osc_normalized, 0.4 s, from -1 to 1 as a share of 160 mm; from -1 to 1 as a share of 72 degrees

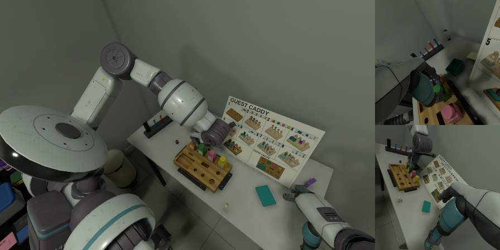R 453 -567 1064, 0 1 -100, 83 56 0, 119, tips 21 -14 152, 30 130 154, 6 130 155. L 590 -122 907, 0 0 -100, -15 -99 0, 19, tips 22 -38 153, 34 -77 154, 9 -78 154. Camera 221 -454 1634, 45 50 -74, 63 -76 -13

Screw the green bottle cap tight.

[0.000, 0.000, 0.000, 0.000, 0.000, 0.000, -1.00, 0.000, 0.000, 0.000, 0.000, 0.000, 0.000, 0.000, 0.000, 0.000, -0.007, 0.000, -0.001, -0.003, 0.002, -0.558, 0.94, 0.000, 0.000, 0.000, -0.002, 0.008, 0.001, 0.002, 0.012, -0.010]
